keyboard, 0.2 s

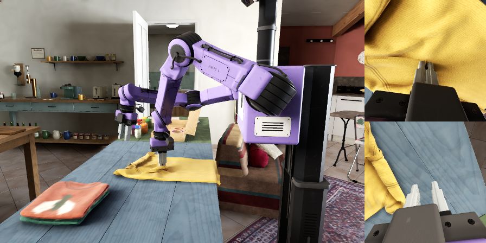R -273 286 1110, -14 99 0, -88 -12 46, 27. L -84 379 982, 0 100 0, 97 0 26, 4. Base. Camera 1197, 0 19 98, 100 0 0

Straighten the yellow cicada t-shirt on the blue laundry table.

L> f1 x1
